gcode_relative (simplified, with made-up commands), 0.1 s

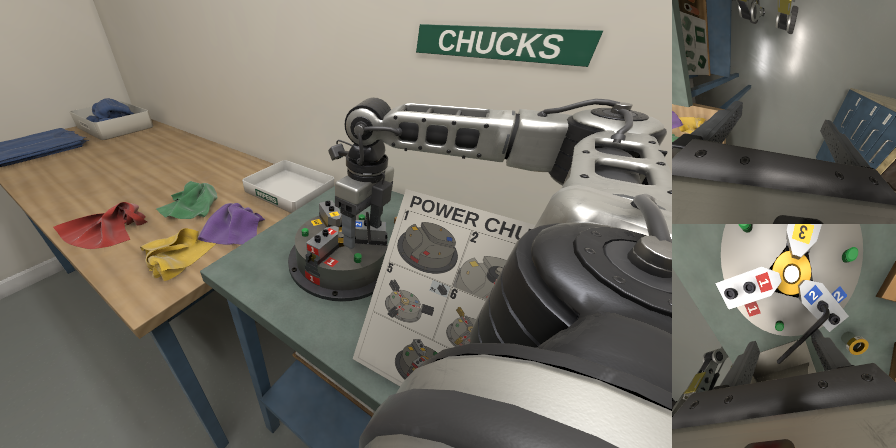R 341 -479 1004, 0 0 -100, -6 -100 0, 72. L 357 188 1307, 0 0 -100, 0 100 0, 110. Base. Head -53 36. Camera 93 -70 1360, 49 -65 -58, -79 -61 0

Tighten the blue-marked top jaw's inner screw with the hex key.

T1 G91 G1 X15.2 Y2.1 Z-0.2 A0.0 B0.0 C0.0 S72.3
